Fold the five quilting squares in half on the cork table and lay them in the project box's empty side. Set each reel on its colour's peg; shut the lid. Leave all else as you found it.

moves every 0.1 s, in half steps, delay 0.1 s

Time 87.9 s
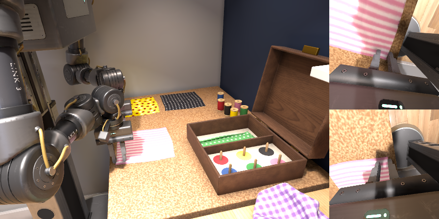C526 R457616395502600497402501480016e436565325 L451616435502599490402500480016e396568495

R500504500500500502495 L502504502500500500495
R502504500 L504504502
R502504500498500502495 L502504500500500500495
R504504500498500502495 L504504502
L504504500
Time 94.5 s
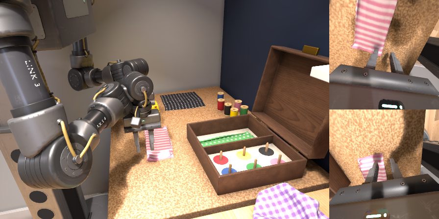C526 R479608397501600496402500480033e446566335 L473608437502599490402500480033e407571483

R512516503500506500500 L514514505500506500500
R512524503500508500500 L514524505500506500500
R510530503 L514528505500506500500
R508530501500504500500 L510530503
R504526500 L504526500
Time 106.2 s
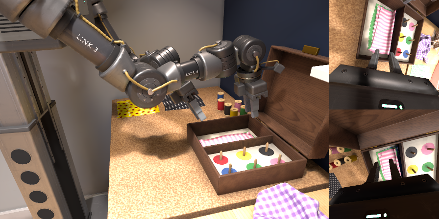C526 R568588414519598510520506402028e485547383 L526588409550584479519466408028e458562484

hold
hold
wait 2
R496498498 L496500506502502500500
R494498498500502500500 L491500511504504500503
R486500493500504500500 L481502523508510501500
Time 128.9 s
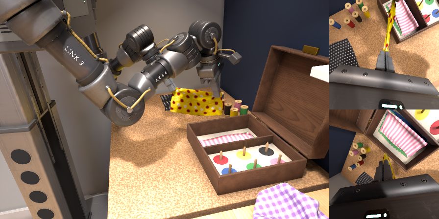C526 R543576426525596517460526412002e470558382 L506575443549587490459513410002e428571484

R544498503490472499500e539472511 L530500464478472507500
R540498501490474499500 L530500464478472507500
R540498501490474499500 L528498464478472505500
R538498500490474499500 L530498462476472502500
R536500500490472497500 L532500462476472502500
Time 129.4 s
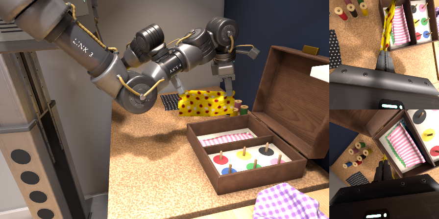C526 R553575427521597514482518403002e479551385 L513575434547587486482494402002e436569478

R536500500490472497500 L534502462476472502500
R536504500492472499500 L533504460476474502500
R534512498492472499500 L535512458476474502500
R532522496492474499500 L535520460478476503500
R526526496492478497500 L530526466480480503500
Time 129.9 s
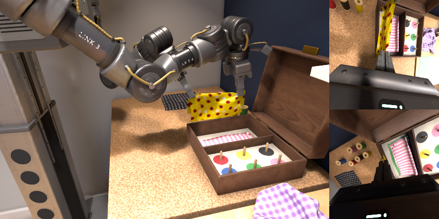C526 R562576427518598511505510401002e485545388 L521576424549585480505475403002e444567479

R524522498494482498500 L524524469482484503500
R514518499496486498500 L515518477488488503500
R508510499498492500500 L511510487492492501500
R504504498498496500500
R502500500
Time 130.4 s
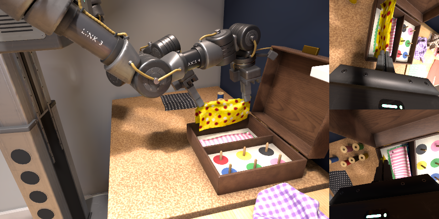C526 R567581426517598509520506402002e488542389 L527581418549583476519463409002e450566481

L500500500
hold
hold
hold
hold
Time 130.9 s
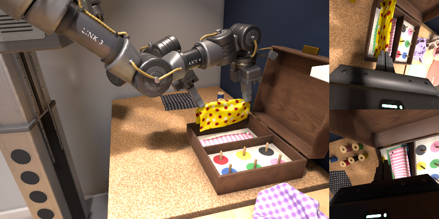C526 R567581426518598509520505402002e488542389 L527581418550583476518463409002e450566481

R500504500 L498502500
R500508500498500500500 L498506502502500500500
R500514502 L500514502504500500500
R500520502496500498500 L502520502504500500500
R500530502496500498500 L502530502506500502500
R502534500496500500500 L500534502506500502500
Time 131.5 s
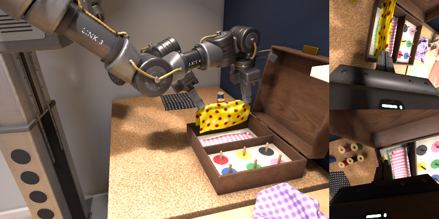C526 R567585426518598507520503402002e488543388 L527584418550584478519465408002e452565484

R502536498 L500538498506500502500
R504536494500500502500 L505536492504500500500
R505534486502500502500 L505534484504500500500
R507530478504500502500 L505530478
R506528472 L506528472500500502500
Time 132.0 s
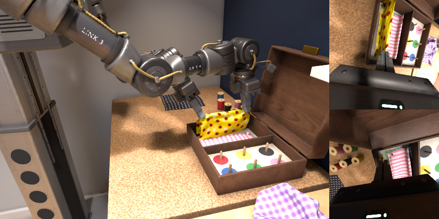C526 R568593425517598506520503402002e488542388 L528593416549585481519469407002e458563487

R506526468504500502500 L506524470
R506524468 L506524468500500504500
R506524468 L506524470500502504500
R506526472 L504524470500502506500
R506526472 L504526472502502506500
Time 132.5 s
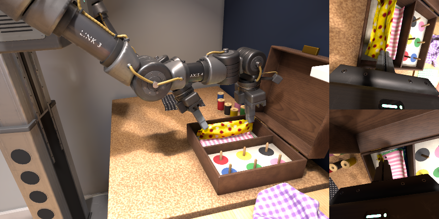C526 R569599418516598509520505402002e488544385 L530599410547586481519469407002e460562483

R504526476 L504526474502502506500
R503528478 L505528480502502504500
R503528482 L503528484502502504500
R503524488 L503524488
R500518494 L500518494502500502500
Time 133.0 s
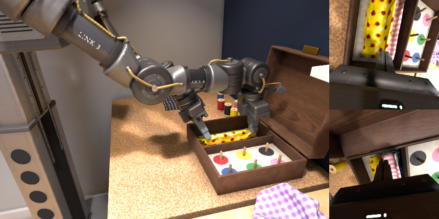C526 R571605413516598509520505402002e489544382 L531605404543589482519471406002e462560477

R500510498 L500510496
R500504500
hold
R500500500
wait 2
R500500500500500500508 L500500500500500500510
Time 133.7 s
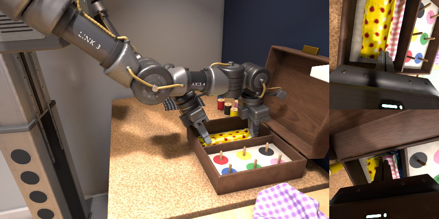C526 R571608412516598508520505402002e489544382 L531608403542589482519472406002e463560476

L500500500500500500508
hold
hold
hold
hold
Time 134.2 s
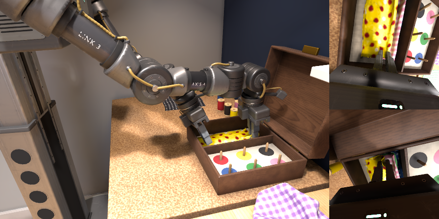C526 R571608412516598508520505402010e489544382 L531608403542589482519472406010e463560476

R500500500500500500506 L498500502500500500507
hold
R500496502 L498498502500500500509
R500490502 L500492500498500498500e505498508
R498482502 L500482500498498496500
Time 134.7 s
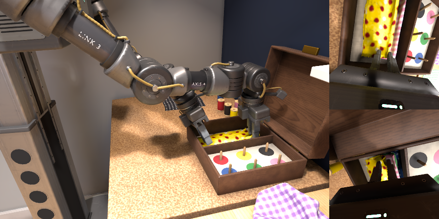C526 R571608412516598508520505402016e489544382 L531608404542589482519472406019e462560476

R498474500 L500472500496498494500
R500464502500500500506 L500462502494498494504
R500454504 L498456506495498492500
R498458506500500500507 L498458506495498492500
R498472504 L498472506
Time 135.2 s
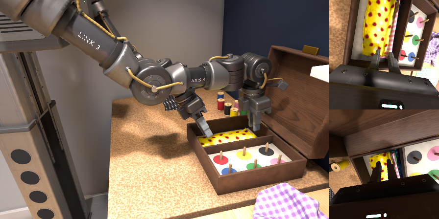C526 R571600412516598509520505402022e488545382 L531600404547586480519468407023e463560479

R496482502500500498500 L496482506
R496482502 L491482509
R492476503500500498505 L487474511500500498505
R490466505500500498500 L485468515
R490466505500500496500 L483466517500498498503
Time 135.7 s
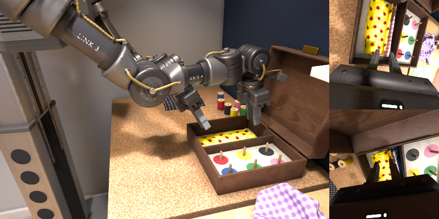C526 R569594413517598509520505402028e487546382 L529594406549585479518466408028e461561482

R492470505 L485470515500498498500
R494478504500500498500 L489476511
R496484502 L494486508500500498500
R498490500500500500503 L496492504
L498496502
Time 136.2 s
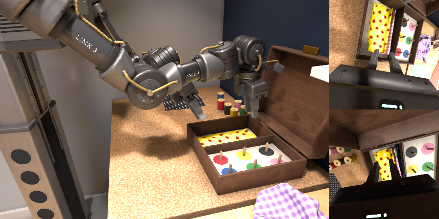C526 R568588414519598509520505402028e485547382 L526588409550584479519466408029e459562484

hold
hold
hold
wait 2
R496500500 L496500506502502500500
R492500497 L493500514504506500504
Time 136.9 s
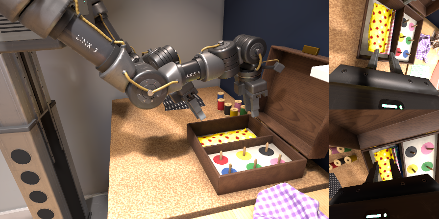C526 R568588414519598509520505402031e485547382 L526588409550584479518466408029e459562485

R486500495500504500500 L486502527508514501500
R479500491502506498500 L477504541510520503507
R471500488502508500500 L471504552514526503500
R463500486500510500500 L466504562518532501504
R459498483500514500500 L466506566520536501500
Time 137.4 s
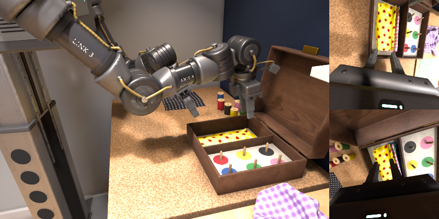C526 R562587412520598509515506401031e480552380 L520588419545586479502475403040e446567484

R455502481500516500500 L465508570520536501505
R455500483502518500500 L468508568518536499500
R455500483502516500500 L472508564516534499500
R471500490500512500500 L483506543510524499500
R486502495 L493504520e482502497
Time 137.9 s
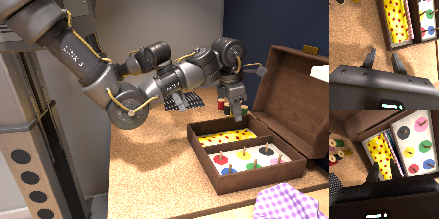C526 R552587408521597507502507400031e472558375 L513590435539589478474488404045e427570474

Le502504528
Le510504537
Le510504533
R492498497502502500500 L497500508502504500505
R475498490502510500500 L490502531508518501500e475500488
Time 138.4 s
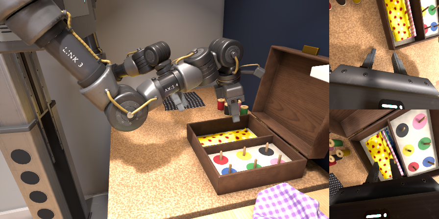C526 R552588408521598506501506400031e473558375 L513590435539589478473489404045e427570478

R465500488502514500500 L487506543508526501500e460498465
R473500490 L488506533506518498500
Le493502510
R494500498500502500500 L499500510502504500505e503502516
R478502493500510502500 L498504528506516500500
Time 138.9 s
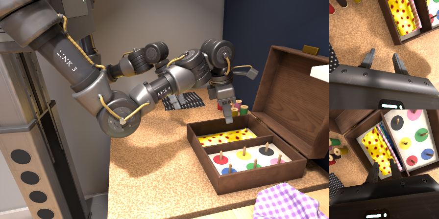C526 R546588406522597506495507400031e469561372 L511591442537590477461493408055e422571476

R463502486502518502500 L493508544508526501500e482496469
R467500488 L490506535508522501500e485496479
R482498495 Le498500506
R494500500500502500500 L500500506502504500507e506504524
R480502495502512500500 L498506524504512500500e501504512
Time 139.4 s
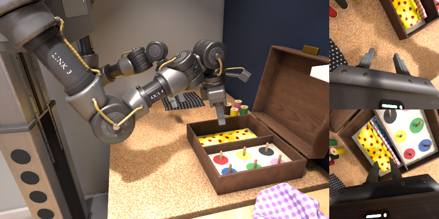C526 R541588404521598505486508401031e465563369 L510592448533591476449496414062e420570474

R459504485504524502500 L493510546510526501507
R439502478506532502500 L486512557514536503500
R431502478506534502500e454518465 L484514557516538503507e502498496
R431504478508536503500 L486516559516538503500e505500508
R433508480508538503500 L490518559516538503506e507502514
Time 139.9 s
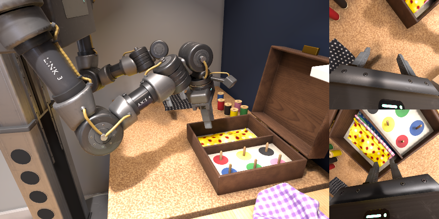C526 R529588400521598504466512407031e458566363 L507595458526594477430502428076e420570472

R431508480508538503500 L490516560514538503500e507502510
R429508477508538503500 L489516553514538503505e507502512
R429508475508536505500 L489516551514538501500e505502512
R431508478508536505500 L489518549514538503503e505502512
R431510480506534502500 L491518552514538503500
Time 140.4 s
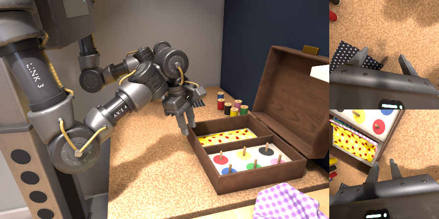C526 R513590395521598504438517423031e446569352 L505599472518597481411508454090e422570474

R433510478504534502500 L491516548512538503503
R431514478504532504500 L493514546512538503500
R433516476504530506500 L495512542510538503500
R433522478503528508500 L501510542510538505500
R435524476501526508500 L503510540510538505504
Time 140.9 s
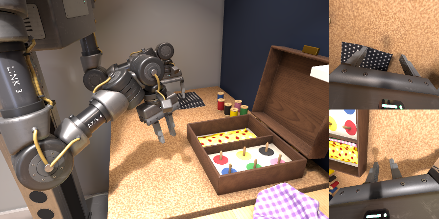C526 R497593389519598503420517443031e435569341 L503602483510598485401508485093e424570477

R433528476501526508500 L507510541510538505500
R435528476501526508500 L508510539510538505500
R433530476503526510500 L508510537510540505500
R433530478503526510500 L510512537510540505503
R433532476503526510500 L512518537510538505500
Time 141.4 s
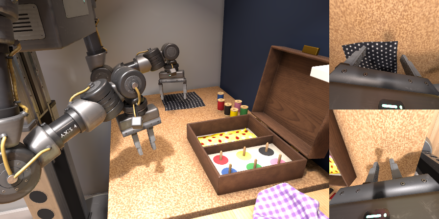C526 R479601383511599502407511464031e420567331 L505605493502600492402504522100e431570483

R437530478501524508500 L512526535510536505500
R457522483502518506500 L508540525508526503500
R478512493 L505548512504514500500
R494504498 L500544504
L500530502
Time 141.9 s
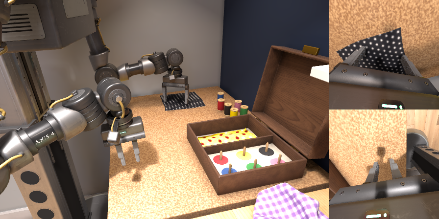C526 R470605380507600502403507476031e411565327 L507614498498600497408500540100e432570487

L500516500
hold
hold
L498502496
L495502490
L489502479
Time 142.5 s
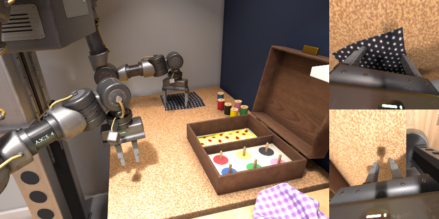C526 R470605380507600502403507476031e411564327 L507616498499600497408500540100e431570487

L482502471
L476502460
L473502454
L471502448
L469502448
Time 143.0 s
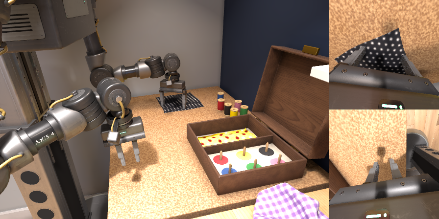C526 R470605380507600502403507476031e411565327 L503616492499600498408500540100e427571486

L469502448
L469502448
L471502448
L469502448
L469502448
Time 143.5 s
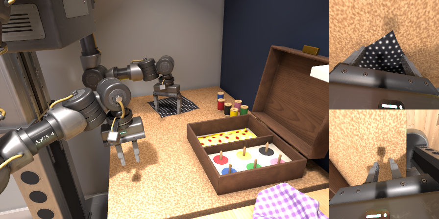C526 R470605380507600502403507476031e411565327 L496616480499600498408500540100e420571484

L469502448
L469502448
L471502446
L471502448
L469502448
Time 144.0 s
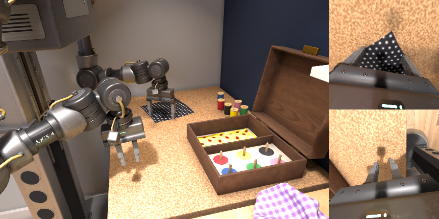C526 R470605380507600502403507476031e411565327 L490616468499600498408500540100e415571485

L469502448
L469502448
L469502448
L469502448
L471502448
